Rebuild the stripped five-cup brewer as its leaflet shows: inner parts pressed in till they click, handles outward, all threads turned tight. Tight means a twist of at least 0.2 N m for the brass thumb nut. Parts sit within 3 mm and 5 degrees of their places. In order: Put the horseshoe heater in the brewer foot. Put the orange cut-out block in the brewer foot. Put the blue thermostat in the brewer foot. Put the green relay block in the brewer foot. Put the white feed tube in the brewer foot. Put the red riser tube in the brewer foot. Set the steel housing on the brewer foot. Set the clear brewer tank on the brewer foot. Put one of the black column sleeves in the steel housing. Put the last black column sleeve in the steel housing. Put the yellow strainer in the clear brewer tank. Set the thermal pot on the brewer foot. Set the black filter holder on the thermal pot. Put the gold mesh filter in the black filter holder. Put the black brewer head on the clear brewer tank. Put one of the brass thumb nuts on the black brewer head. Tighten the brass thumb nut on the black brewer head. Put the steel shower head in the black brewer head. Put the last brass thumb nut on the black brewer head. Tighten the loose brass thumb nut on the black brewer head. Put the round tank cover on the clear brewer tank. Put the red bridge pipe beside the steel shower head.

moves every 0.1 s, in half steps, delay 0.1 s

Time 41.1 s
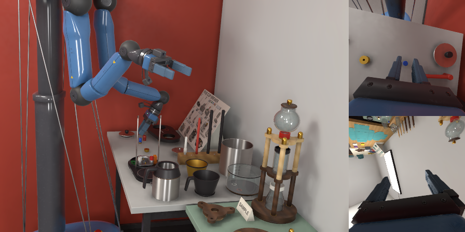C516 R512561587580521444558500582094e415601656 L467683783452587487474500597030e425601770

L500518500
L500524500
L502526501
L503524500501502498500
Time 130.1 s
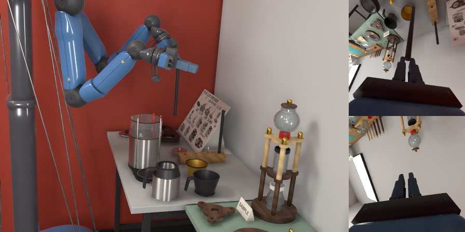C516 R526562615594521474527500596013e411601647 L514574704558577472544499590013e425585738

L436466459500510500500
L449482467499508502500
L468498479
L483512489500502500500
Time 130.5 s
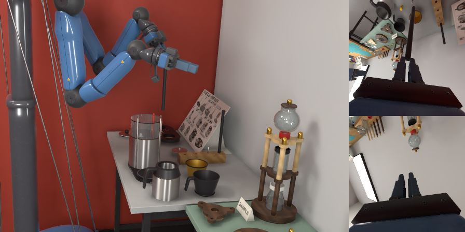C516 R526562615594521474527500596013e411601647 L499567695556577468550500586013e423586733

L493516497
L498512499
L500506500
hold
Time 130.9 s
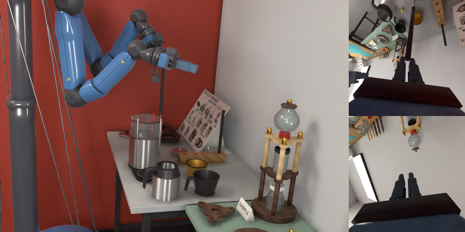C516 R526562615594521474527500596013e411601647 L497570694556577468551499586013e420588733

hold
hold
L500502500
L500506500
L500512500
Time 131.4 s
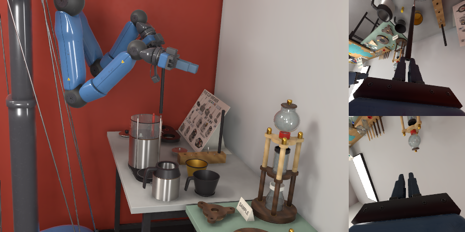C516 R526562615594521474527500596013e411601647 L497570694556577468551499586013e420588734

L500516500
L500518500
L500516500
L500512500
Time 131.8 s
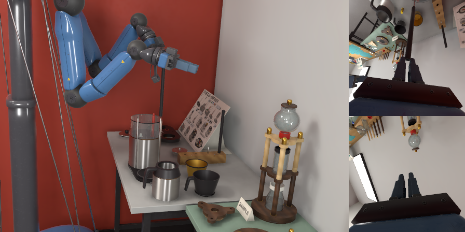C516 R526562615594521474527500596013e411601647 L498574694556577468551499586013e418589735

L498508499
L498504499
hold
hold
